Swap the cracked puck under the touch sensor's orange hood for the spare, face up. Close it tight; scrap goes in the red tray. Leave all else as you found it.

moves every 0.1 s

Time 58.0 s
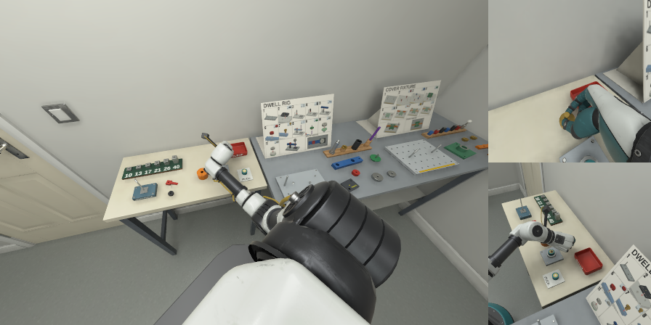C549 R465658403450581529551501586002t515535624i516558624m507544565r490541557l479540552e521627299 E453549

R498523505
R500519500m500501498r499501499l500501499
R500515498
R500508498
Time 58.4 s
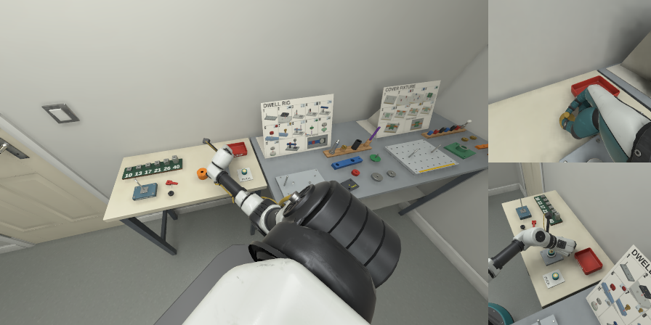C549 R464665404450581529551500586002t515535624i516558624m507545563r490542556l478541551e518627299 E453549

Rr500502499
hold
hold
hold
hold
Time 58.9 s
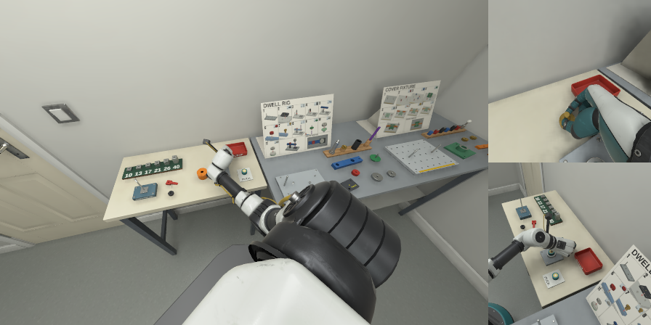C549 R464666404450581530551500586002t515535624i516558624m507545563r490543556l478542551e518627299 E453549

R501499498
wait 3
Rt501512496i502489496
Rt500504499i500496499
Rt500499500i500501500
Rt500497500i500503500
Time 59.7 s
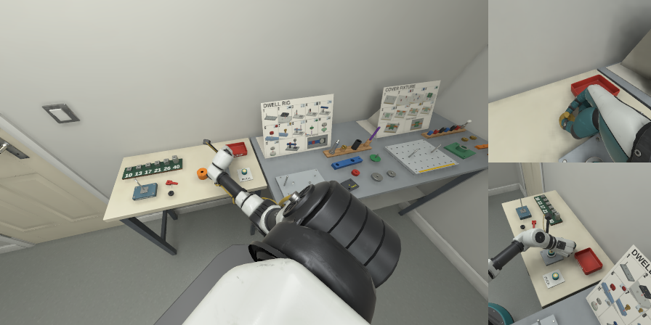C549 R464666404450581530551500586003t516534624i516559625m507545563r490543556l478542551e519627299 E453549

Rt500495500i500505500
R500496499t500484500i500516500m500499505r500498504l500499501
R500485499i499515500m500499504r500499503l501498505
R501473496500500499500t499489500i499511500m500499508r500498507l500499504
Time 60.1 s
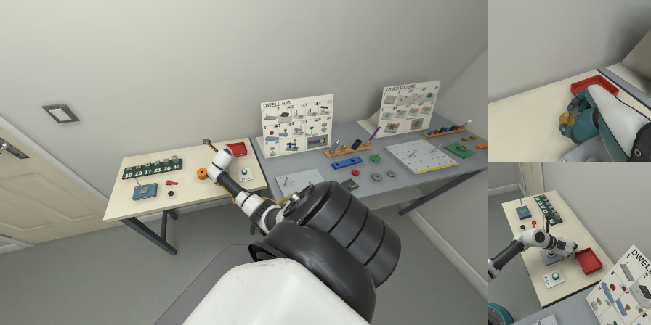C549 R465665403450581529551500586017t515525624i516569625m507544565r490542557l478541552e519627299 E453549

R506470483499500498500m499499507r500499504l500499503
R512475468499499497500i500500501m499500506l500500502
R516485459498498496500r500500502
R517492458498498496500m500500502r500500502l500500502
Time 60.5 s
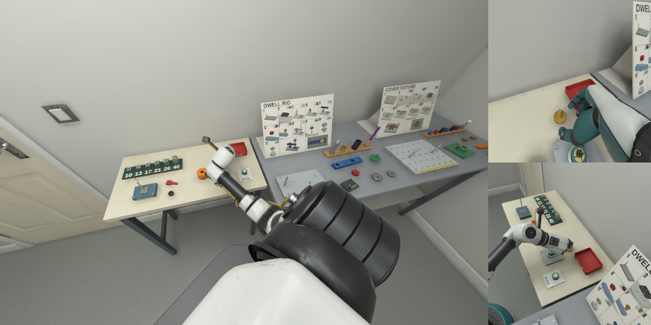C549 R469655394453583528550500586028t515517624i515576626m506544573r490541563l478540556e525629294 E453549

R515496461498499497500r500500502
R513497465498499497500r500500502l500500502
R510497471
R508498478499499498500
